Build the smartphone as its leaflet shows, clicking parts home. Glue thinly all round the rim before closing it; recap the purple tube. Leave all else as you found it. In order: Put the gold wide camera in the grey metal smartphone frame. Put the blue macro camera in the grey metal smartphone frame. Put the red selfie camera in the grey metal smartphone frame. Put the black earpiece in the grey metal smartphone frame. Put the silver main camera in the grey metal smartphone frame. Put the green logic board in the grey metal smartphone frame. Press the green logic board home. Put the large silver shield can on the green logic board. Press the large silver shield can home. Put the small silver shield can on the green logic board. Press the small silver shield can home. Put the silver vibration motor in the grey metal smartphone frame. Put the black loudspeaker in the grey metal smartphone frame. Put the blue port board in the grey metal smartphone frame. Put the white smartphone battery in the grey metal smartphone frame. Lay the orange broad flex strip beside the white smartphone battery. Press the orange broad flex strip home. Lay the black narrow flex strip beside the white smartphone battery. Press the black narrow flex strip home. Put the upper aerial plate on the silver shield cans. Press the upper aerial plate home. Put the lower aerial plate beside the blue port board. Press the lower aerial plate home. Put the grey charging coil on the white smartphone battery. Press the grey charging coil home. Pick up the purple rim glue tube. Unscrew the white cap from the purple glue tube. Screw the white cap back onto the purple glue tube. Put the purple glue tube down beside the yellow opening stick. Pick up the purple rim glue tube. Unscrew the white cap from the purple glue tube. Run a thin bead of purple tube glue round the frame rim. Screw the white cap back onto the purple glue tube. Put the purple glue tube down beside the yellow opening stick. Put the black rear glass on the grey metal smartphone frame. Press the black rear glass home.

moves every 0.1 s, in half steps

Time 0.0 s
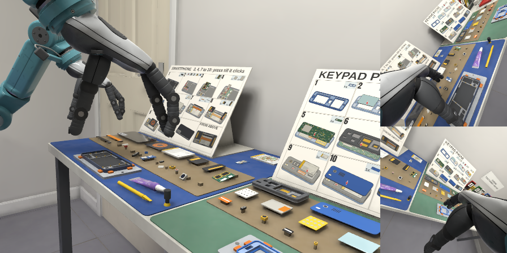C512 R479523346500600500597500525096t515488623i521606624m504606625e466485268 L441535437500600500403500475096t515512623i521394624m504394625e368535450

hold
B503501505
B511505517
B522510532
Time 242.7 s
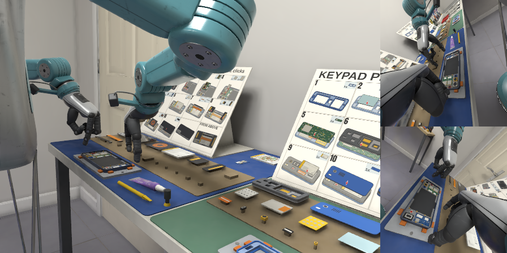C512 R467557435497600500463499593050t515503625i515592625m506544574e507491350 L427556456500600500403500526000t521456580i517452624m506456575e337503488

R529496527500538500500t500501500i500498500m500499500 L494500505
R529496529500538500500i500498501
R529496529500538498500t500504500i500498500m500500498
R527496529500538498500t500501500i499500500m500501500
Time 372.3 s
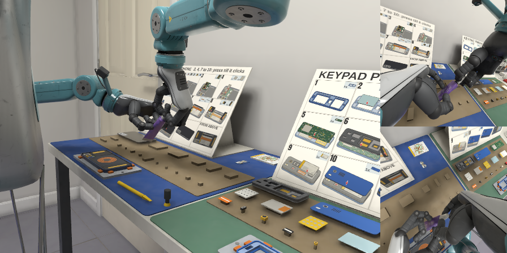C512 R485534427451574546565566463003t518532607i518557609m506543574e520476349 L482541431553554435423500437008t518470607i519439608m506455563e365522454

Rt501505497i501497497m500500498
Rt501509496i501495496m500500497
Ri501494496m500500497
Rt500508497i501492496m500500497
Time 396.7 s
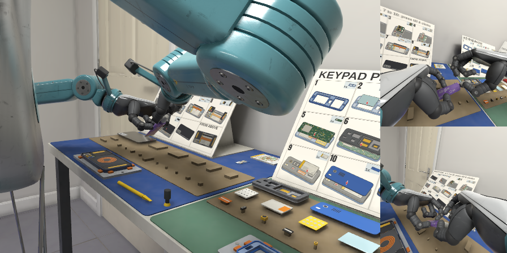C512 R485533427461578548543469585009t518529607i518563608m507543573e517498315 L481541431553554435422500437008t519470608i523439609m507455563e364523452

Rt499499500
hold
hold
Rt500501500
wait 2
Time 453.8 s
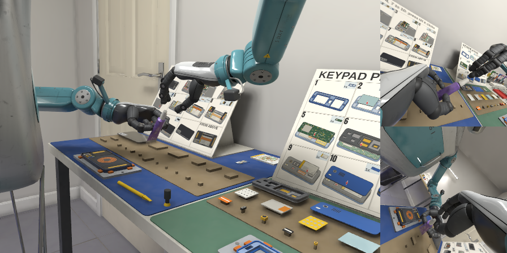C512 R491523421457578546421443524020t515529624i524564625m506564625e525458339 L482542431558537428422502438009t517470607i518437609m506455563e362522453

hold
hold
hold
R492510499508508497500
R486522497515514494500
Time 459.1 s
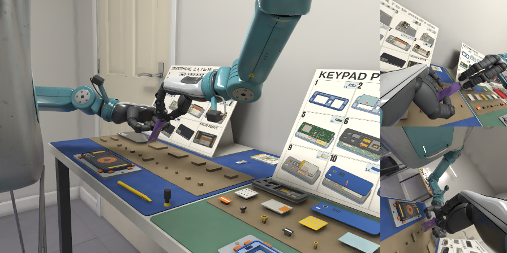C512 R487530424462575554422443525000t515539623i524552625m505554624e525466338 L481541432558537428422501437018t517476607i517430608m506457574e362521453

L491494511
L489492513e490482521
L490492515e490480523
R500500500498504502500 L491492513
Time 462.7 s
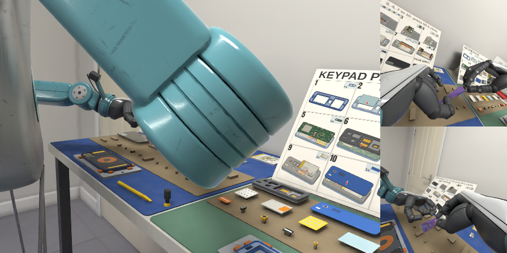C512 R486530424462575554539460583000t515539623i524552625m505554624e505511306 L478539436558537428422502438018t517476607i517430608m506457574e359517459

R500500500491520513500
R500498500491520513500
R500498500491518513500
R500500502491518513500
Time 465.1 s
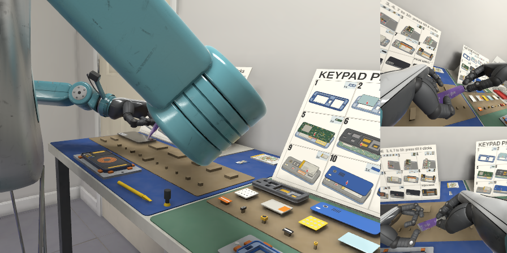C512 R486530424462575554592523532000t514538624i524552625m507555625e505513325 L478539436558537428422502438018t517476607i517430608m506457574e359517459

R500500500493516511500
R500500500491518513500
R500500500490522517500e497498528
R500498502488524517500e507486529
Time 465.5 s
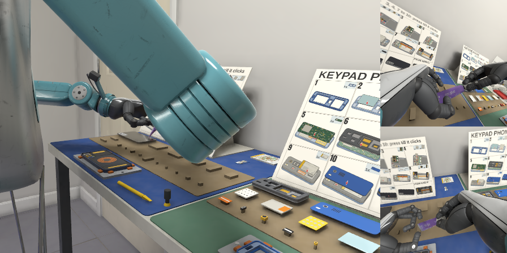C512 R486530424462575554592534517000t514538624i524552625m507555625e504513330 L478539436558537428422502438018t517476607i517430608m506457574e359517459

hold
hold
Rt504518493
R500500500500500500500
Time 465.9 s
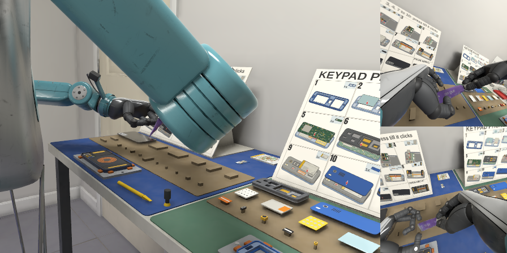C512 R486530424462575554592538510000t514538624i524552625m507555625e505512332 L478539436558537428422502438018t517476607i517430608m506457574e359517459

hold
hold
R500500500497510506500e507492509
R500500500492520515500e510484521
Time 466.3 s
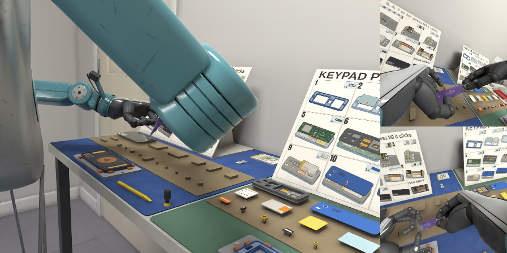C512 R486530424463575554591540508000t514538624i524552625m507555625e505511333 L478539436558537428422502438018t517476607i517430608m506457574e359517459

R500500502488524517500e513480527
R500500502488524517500e513478527
R500500500488522517500e513478525
R500498500488520515500t504518493i498491496m498488493e514476521
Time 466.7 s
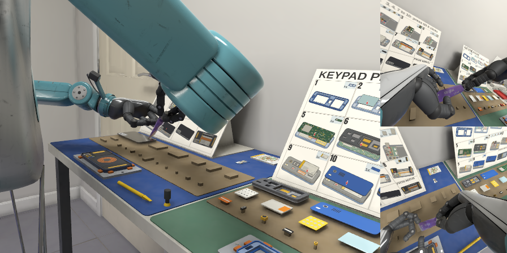C512 R486530425462575554585551488000t514538624i524552625m507555625e508507338 L478539436558537428422502438018t517476607i517430608m506457574e359517459

R500498500490520515500e514476519
R500500500491518513500e514476515
R500500500495510509500
hold
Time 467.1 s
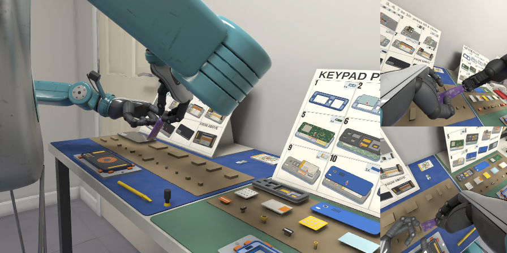C512 R486530425462575554578557475000t516538624i525552625m506554624e510502341 L478539436558537428422502438018t517476607i517430608m506457574e359517459

hold
hold
hold
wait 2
L502498496511500505500
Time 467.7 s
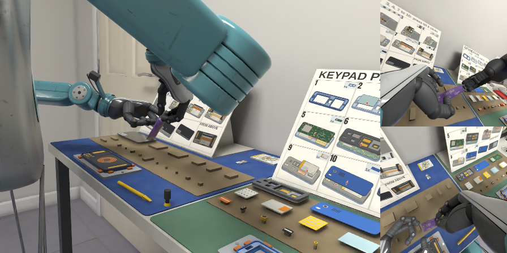C512 R486530425462575554578557475000t516538624i525552625m506554624e510503342 L478539436558538428422502438018t517476607i517430608m506457574e359517459

L505494493523500512500
Rm500490495 L507492493530498515500
L508494495532496517500
L506494495532496517500
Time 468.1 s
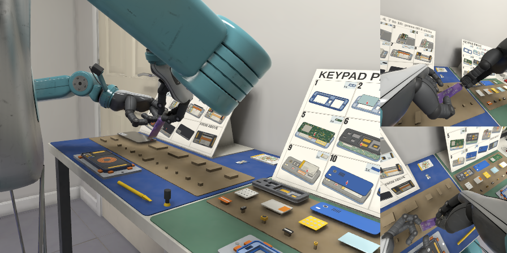C512 R486530425462575554578557475000t516538624i525552625m507554624e510503342 L479539435554558439422506437018t517476607i517430608m506457574e361522452

L505496493530498515500
L507498491523498512500
L509502491515498508500
L509506491509498505500
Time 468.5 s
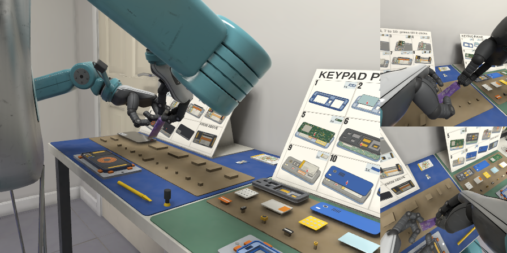C512 R486530425462575554578557475000t516538624i525552625m507554624e510503342 L480539434550571450423509437018t517476607i517430608m506457574e366525449

L509512489
L511516487
L509514489
L505508493
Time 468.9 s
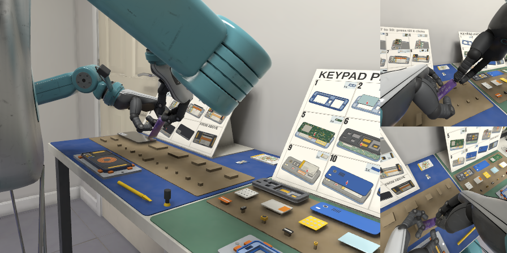C512 R486530425462575554578557475000t516538624i525552625m507554624e510503342 L482542432549571450423509437018t517476607i517430608m506457574e368526446

hold
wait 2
Lt501495500i501505500
Rt501518493
Li501505500
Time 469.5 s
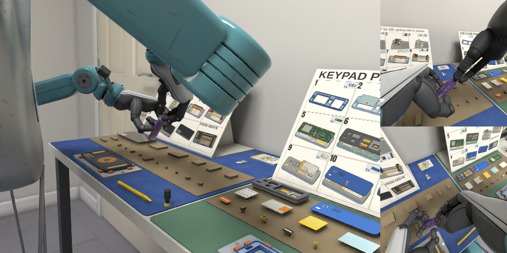C512 R486530425462575554578557475000t516538624i525552625m507554624e510503342 L482542431549571450423509437013t517473607i518434608m506457574e368527446

Li500505500
R500500500500502500500 Lt500499500i499500500
Lt500498500i500499500
Lt500501499i501502499
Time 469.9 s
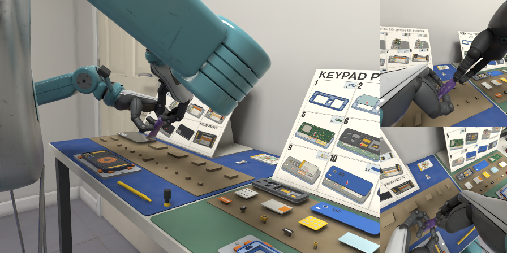C512 R486530425462575554578557475000t516538624i525552625m507554624e510503342 L482542432549571450423509437010t518471607i517435608m506457574e368527446

Lt500500499i501505498m500500498
Lt500498498i501507497m500500497
Lt500496498i501506497m500500497
Lt500495498i501506498m500500497
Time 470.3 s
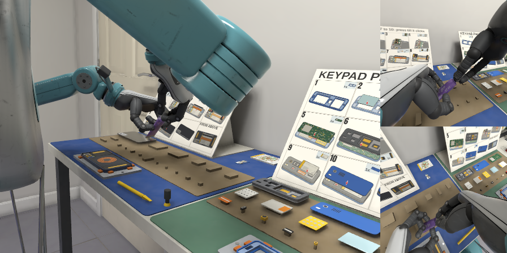C512 R486530425462575554578557475000t516538624i525552625m507554624e510503342 L482542432549571450423509437008t518470606i518438607m506457572e368527446

Lm500500497
Lt500496499m500500497
L500500500m500500497
Lm500500497
Lt500495498i501508497m500500497
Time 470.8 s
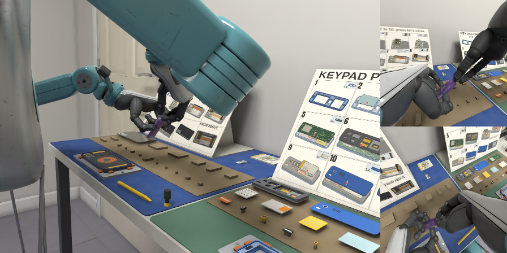C512 R486530425462575554578557475000t516538624i525553625m507554624e510503342 L482542432549571450423509437007t518469606i518437608m506457567e368527446

Lt501491495i502512494
Lt501488494i502514493m500499498
Lt502487494i503515493m500499498
hold
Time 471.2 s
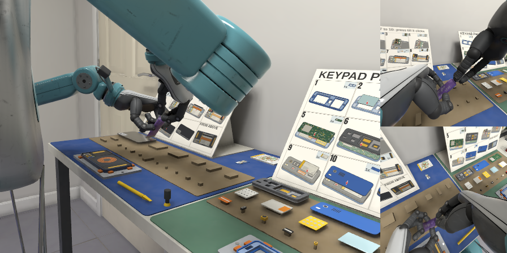C512 R486530425462575554578557475000t516538624i525553625m507554624e510503342 L482542432549571450423509437007t518469606i519438608m506456564e368527446

Lm500499499
Rt501520492i496490496m498490494 Li500515492m500499499
Rt501523490i496489495m498489493
Rt501521491
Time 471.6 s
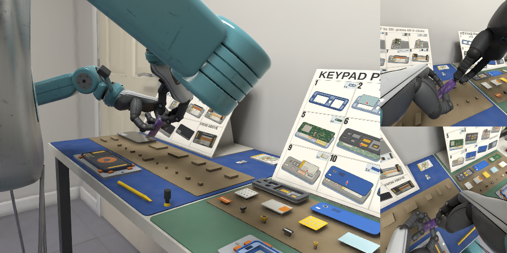C512 R486530425463575555578557475000t515539623i524553625m505554624e510503342 L482542431549571450423509437007t518469606i518438608m506455563e368527446

Rt501517493i497490496m500490494
R500500500504494496500t502518492e510490495
R500500500507484487500e521478486
R500500498512476481500i497488495
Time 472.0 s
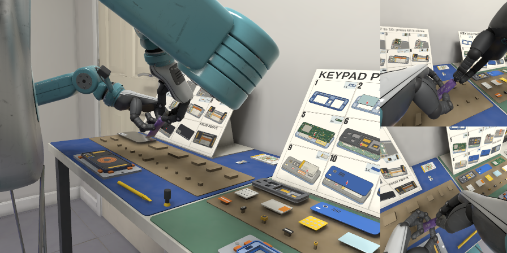C512 R486530425463575554583553483000t516540623i524554626m506554624e512500341 L482542432549571450423510437007t518469606i518438608m506455563e368527446

R500500498512474479500
R500500498512474479500
R500500500514474478500
R500500500514472480500t500520492m499489494
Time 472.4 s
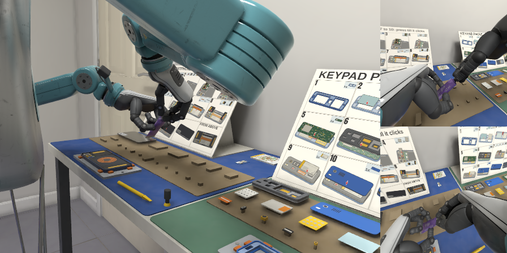C512 R486530425464576555591540504000t516539623i525553625m506554624e514499336 L482542432549571450423510437007t518469606i518438608m506455563e368526446

R500500498514472480500t500518493i496489495m499490494
R500500498514474478500m500490494
R500502498514474478500t503520492m501492496
R500500500512474481500
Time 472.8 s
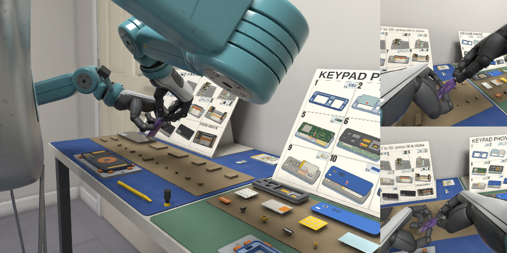C512 R486530424465576555593525526000t515540623i524553625m506554624e516498330 L482542432549571450423510437007t518469606i518438608m506455563e368526446

R500500500512474481500
R500500500512476481500
R496500500512478483500e516476484
R498498500509484489500e537424508
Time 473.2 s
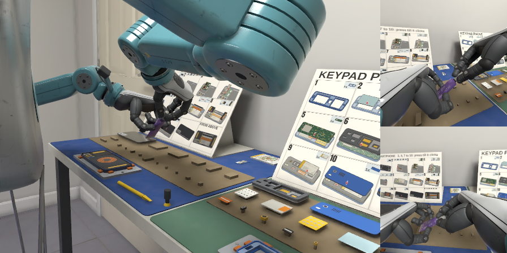C512 R486530424466575556590510543000t516540623i524554625m506554624e518495325 L482542432549571450423509437007t518469606i518438608m506455563e368527446

R504498500503490494500
hold
hold
hold
hold
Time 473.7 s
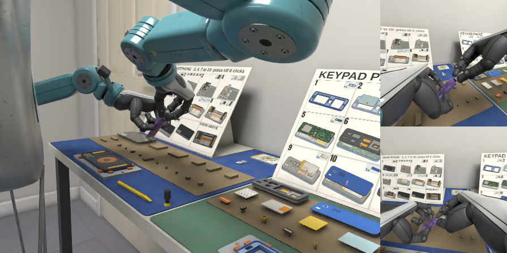C512 R486530424465576555589508545000t516540623i524554625m506554624e522487327 L482542432549571450423509437007t518469606i518438608m506455563e368527446

R500500502500498500500
Re495510494
R502498500502496498500e491526487
Rt502519492m500490495e491524489
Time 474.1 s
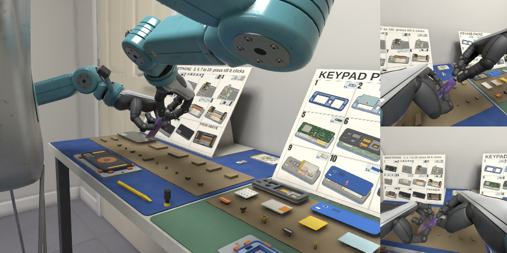C512 R487530424465576555588507547000t516540623i524554625m506554624e521489325 L482542431549571450423509437007t519469606i518438608m506455563e368527446

Lt500488494i503515491
hold
hold
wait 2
R502498498i497489495
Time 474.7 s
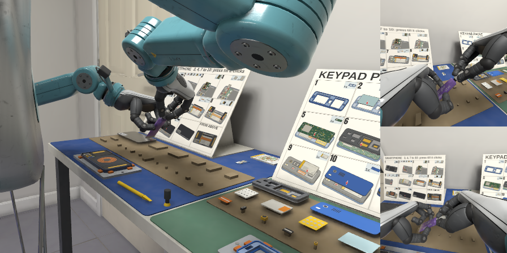C512 R487529424465576555588507547000t516540623i524554625m506554625e521490325 L482542432549571450423509437007t518469606i518438608m506455563e368527446

R502496498
R502496498
R502498498
R502496498
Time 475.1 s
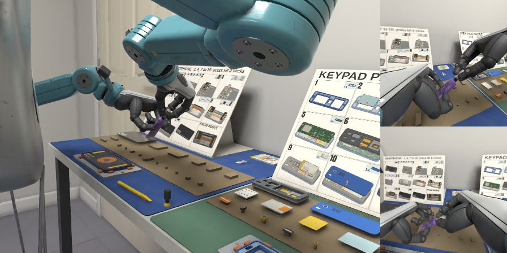C512 R487529424465576555588507547000t516540623i524554625m506554625e521490324 L482542432549571450423509437007t518468606i518438608m506455563e368527446

R502496498
R504496496
Ri497490496m499489494
R500498500
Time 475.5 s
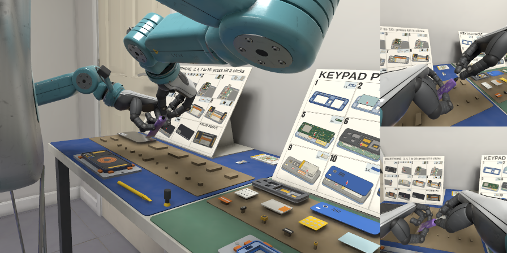C512 R488528423465576555588507547000t516540623i524554625m506554625e521489323 L482542432549571450423509437007t518468606i518438608m506455563e368527446

hold
hold
hold
R507484487t501514494i498492497m499491495 Lt500490496i503513493
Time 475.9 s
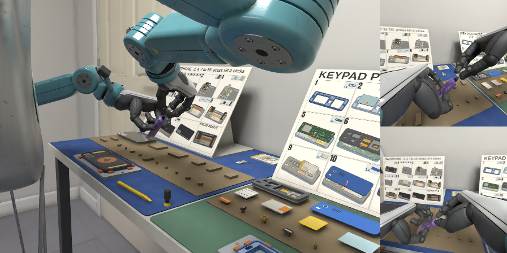C512 R488528423465576555588507547000t516540623i524554625m506554625e521489323 L482542432549571450423509437007t518468606i518438608m506455563e368527446

R517470470t501511496i498494498m499493496 Lt499492497i502512494
R531474447t500509497i499495499m500494497 Lt499493497i501511494
R537488430498498498500t500507497i499495498m501495497 Lt500494497i500510495
R525502435497490494500t500506498i499495498m501496498 Li502509495
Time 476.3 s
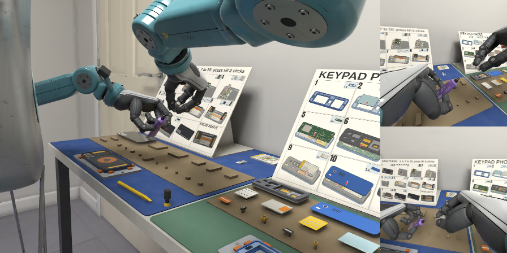C512 R494523412465576554588506548000t516539624i525554626m506554624e523484311 L482542431549571450423510437008t517469606i518438608m506455563e368527446

R507514455495480488500t500506498i499496498 L500500500500502500500t501495498i502509496
R493524475492474485500t500506498i499498499 L498500502506506499500
R486528485490472483500m500497498 L496500504512510501500
R483530488490470481500t500506498 L495500507518514500500i501508496
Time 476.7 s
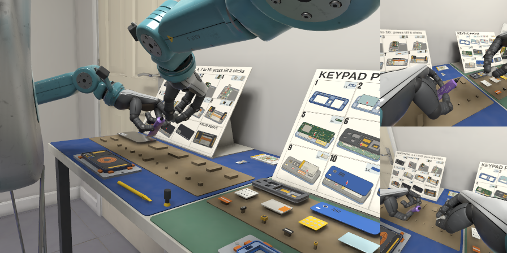C512 R492529406465583543577500563001t516539624i525554625m506555624e523481304 L482542432547574452420513442008t517469607i518438608m506455563e368526448

R481530490492468481500t499505498 L495500509524518499500t500495498
R481530490492468481500m500497499 L493502509528522499500
R481530488490468481500 L493502507528524499500
R481528488490470483500t500505499 L493502507528524499500
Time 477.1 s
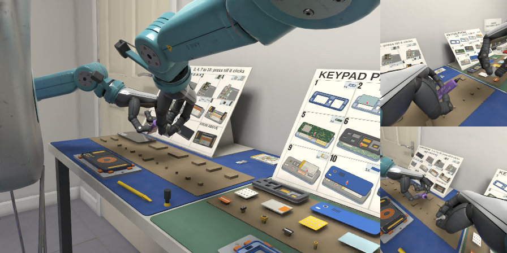C512 R489535403469590530560494580001t516539623i525554625m506555624e523481305 L480543434540583461412523459008t517470607i518438608m506455563e368521455

R481528488492470483500 L493500509528522499500
R481530488492470481500 L493500509528522499500
R479530488492468481500e506490519 L493500507528524501500
R479528490490468481500e506490523 L491502507530524501500
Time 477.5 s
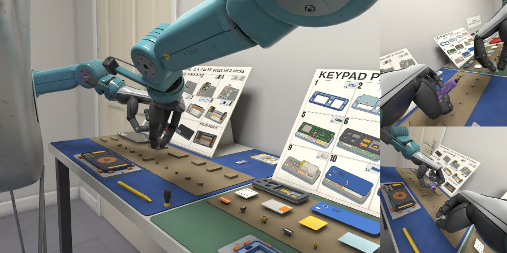C512 R485542400476595519540492591001t516538624i525554625m506555625e524480308 L478543436535590473407530479008t517470607i518438608m506455563e369516462

R481528490490470481500e504496522 L491502509530524499500
R479530488490470483500e504498524 L491502507528524499500
R479530488492470483500e504496524 L493502507528522499500
R481530488492470481500 L493502507528522499500
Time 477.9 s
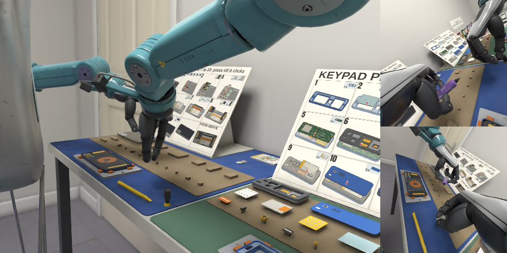C512 R481548397486599508518494598001t516538624i525554625m506555625e525479312 L476544438532594487405532502008t517470607i518438608m506455563e369511467

R481530488492470481500 L491502507528524499500
R479528488490470483500 L491502507528524501500
R483524490492474485500 L491502507530522501500
R487518491495480488500 L491502507530522499500
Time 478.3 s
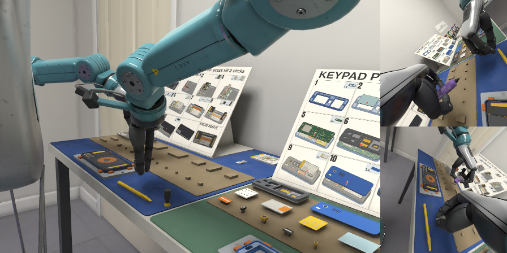C512 R477554395498600501498499600001t516538624i525554625m506555625e525479318 L474545440531595502407529524008t517470607i518438608m506455563e370507471

R491514493495486492500e499506510 L491502507528524499500
L491502507528524499500
R498502500 L491504507528524499500t501495497
L491504507528522501500
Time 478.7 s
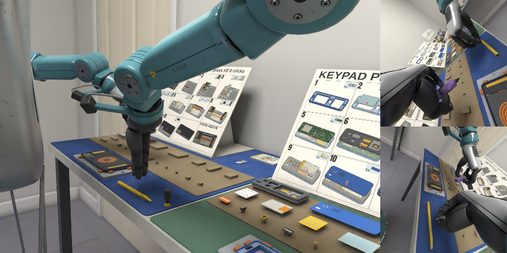C512 R477555394500600500494500600001t516538624i525554625m506555625e525480320 L473545442533593516414523545008t517470607i518438608m506455563e370503475

L491504507528522501500i501507497
L490504505528524499500
L490506505530524499500
L493506507530522499500
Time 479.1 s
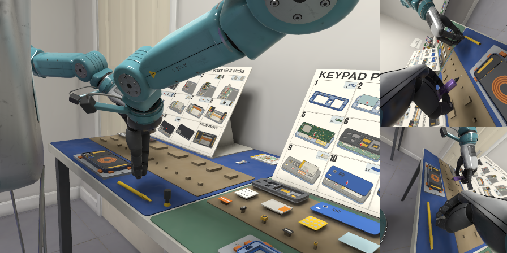C512 R477555394500600500494500600001t516538624i525554625m506555625e525480320 L471546444537588530423511563008t518470607i518438608m506455563e371500477

L493508507528522501500
L491516507522518502500
L491526507518514500500
L494534505510508499500
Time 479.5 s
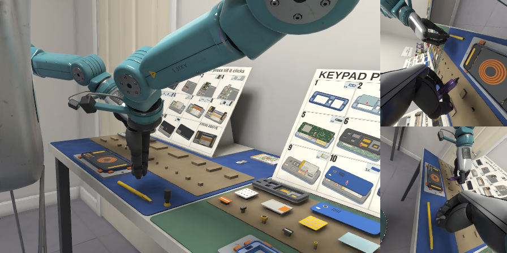C512 R477555394500600500494500600001t516538624i525554625m506555625e525480320 L469550446541583539431500572008t518470607i518438608m506455563e371498478

L498534500
L500524498
hold
hold
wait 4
